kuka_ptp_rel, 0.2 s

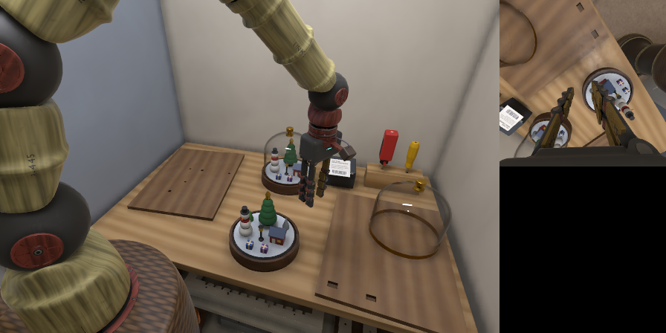R joints 43 12 33 91 2 45 -94, 442 -370 201, 2 2 -100, -76 65 0, 39. Torso joints 285. Base. Camera -164 -379 668, 81 24 -54, 27 -96 -3

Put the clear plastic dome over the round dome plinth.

PTP_REL {A1 2.00, A2 4.18, A3 -2.19, A4 -5.44, A5 0.52, A6 3.15, A7 5.50}
